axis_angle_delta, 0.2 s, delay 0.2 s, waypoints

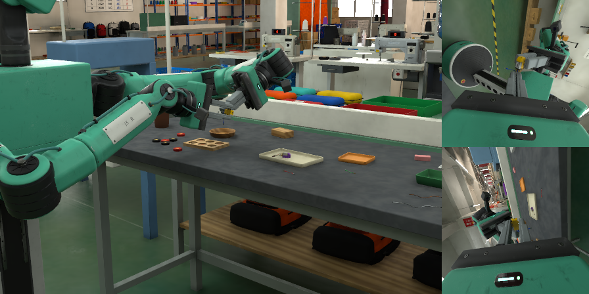R 471 332 202, 17 95 -27, -4 -26 -96, 16. L 442 363 200, -15 -86 -49, -10 -48 87, 1. Camera 1403 -721 458, -65 72 -24, 74 67 -1

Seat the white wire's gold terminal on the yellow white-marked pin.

right position: -0.3 0.1 0.0; rotation: 0.09 0.17 0.98 0.5; gripper: 0.0
left position: 0.3 0.0 0.0; rotation: -0.15 -0.30 0.94 0.3; gripper: 0.0
